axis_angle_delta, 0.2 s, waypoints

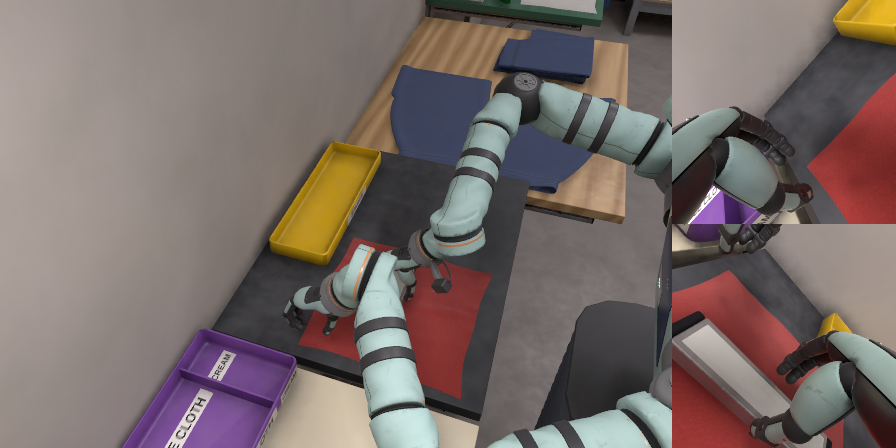R 523 27 895, 0 0 -100, 100 2 0, 48, tips 12 9 104, 17 69 105, 3 69 105. L 610 163 919, 0 0 -100, -100 -2 0, 30, tips 13 -18 104, 18 -60 105, 4 -61 105. Base. Camera 340 679 1695, 29 -67 -68, -92 -39 -2

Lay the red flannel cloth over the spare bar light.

right position: 1.7 -2.0 1.7; rotation: -0.08 0.28 -0.96 0.2; gripper: 4.7; thumb: 0.0 0.0 0.0; index: 0.0 0.0 0.0; middle: 0.0 0.0 0.0
left position: 0.0 -0.3 -0.6; gripper: 3.0; thumb: 0.0 0.0 0.0; index: 0.0 0.0 0.0; middle: 0.0 0.0 0.0
base: 0.0 0.0 0.0
